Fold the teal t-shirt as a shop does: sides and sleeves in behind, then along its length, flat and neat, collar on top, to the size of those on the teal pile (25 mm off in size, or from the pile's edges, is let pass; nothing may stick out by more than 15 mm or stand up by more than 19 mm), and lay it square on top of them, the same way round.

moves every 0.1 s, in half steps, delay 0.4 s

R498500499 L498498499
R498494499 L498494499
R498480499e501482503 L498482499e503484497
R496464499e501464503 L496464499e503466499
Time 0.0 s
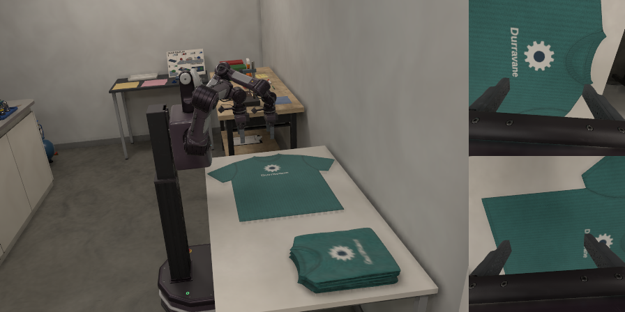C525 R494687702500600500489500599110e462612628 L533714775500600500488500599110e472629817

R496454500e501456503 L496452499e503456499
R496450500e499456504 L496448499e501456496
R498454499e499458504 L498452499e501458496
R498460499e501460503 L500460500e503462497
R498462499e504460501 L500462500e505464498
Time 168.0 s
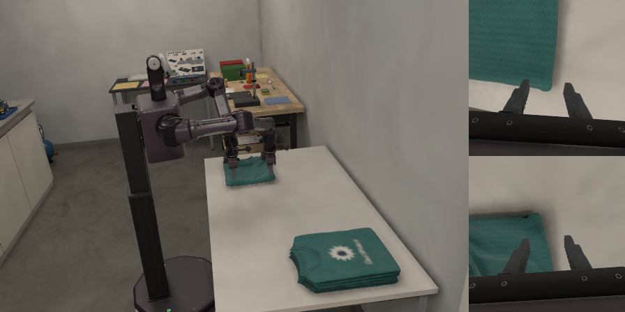C525 R528746723498597523507523403056e496646648 L479746721498597523508523403055e462637764

R495516513513498501500 L496516509514498501500
R496514511511500500503 L497516507510500502503
R497514512511500500500 L497516507510500502500
R496516511510500502500 L497516507511500500500
R496516509510500502500 L497516507511500500500
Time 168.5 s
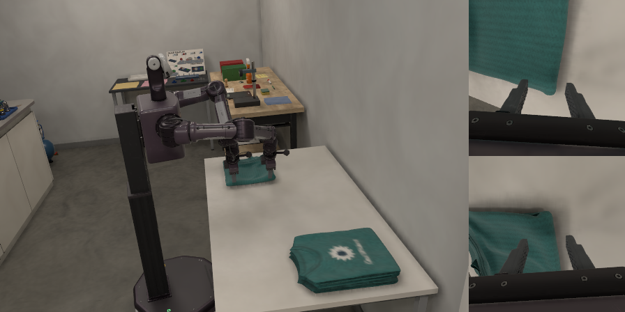C525 R526750727495592539511540409056e497652640 L479750721495592539511540409055e464638748

R496514509511500500500 L495516507508500501500e500528483
R497516507 L498516506504500500500
R497518507 L498518506
R496516509500500500500 L497514507
R496510511 L496510511
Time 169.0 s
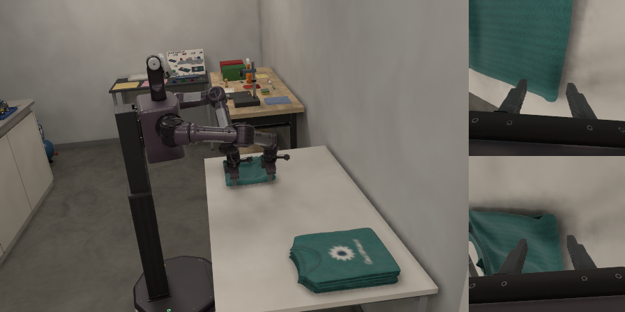C525 R526755730494588548510548413059e496658638 L479755723494587548510549413058e464644741

R495504513 L496506516
R495500517 L494502519
R495500517 L495500517
R496500516 L496498516
R496498511500500500497 L497498514
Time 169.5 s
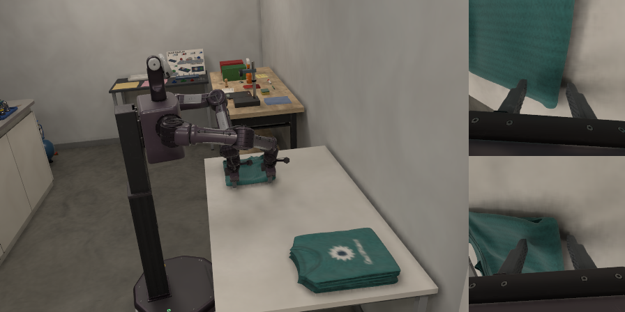C525 R526759733494587550510550414059e496662640 L479759725494587549510550414058e465648740

R496498509500500500509 L496500509
hold
R497498501 L497498501
hold
hold
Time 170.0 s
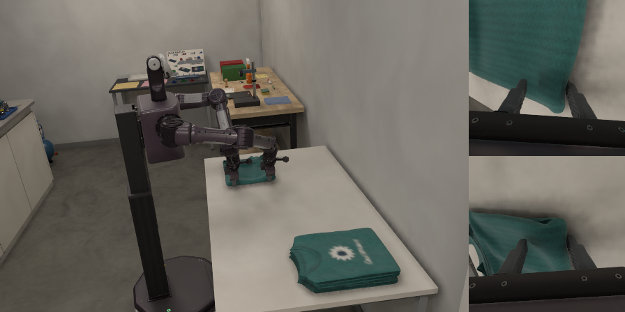C525 R525759736494587550510550414059e496662643 L478759729494587549510550414059e465647744

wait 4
L497498503
hold
hold
hold
R497498501500500500494 L497500501500500500495
hold
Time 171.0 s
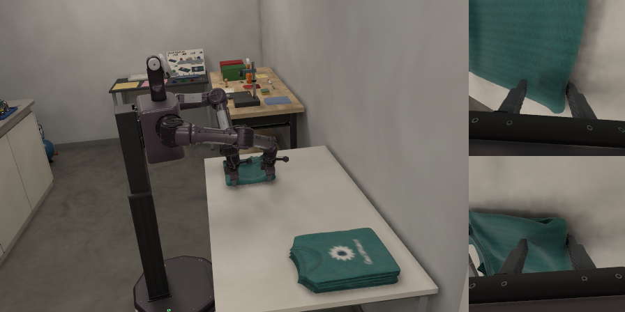C525 R525759737494587550510550414058e496663644 L478759730494587549510550414059e465647744

hold
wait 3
R497498501500500500497 L497498501500500500496
hold
hold
hold
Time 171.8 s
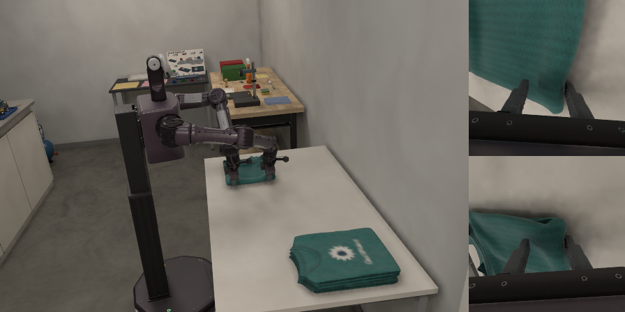C525 R525759737494587550510550414052e496663644 L478759730494587549510550414054e465647744

R498500499501500498495 L499500502500500500496
hold
R496502499500500500496 L497502501500500500496
hold
R497500501500500500496 L497502501500500500496
R497500501
